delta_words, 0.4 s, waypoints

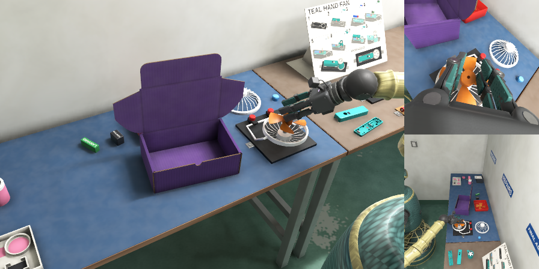R 302 764 994, -72 64 29, 37 -1 93, 32. Camera 905, 3 66 75, 100 -4 0

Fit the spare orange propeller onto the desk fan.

R down 6 close 10
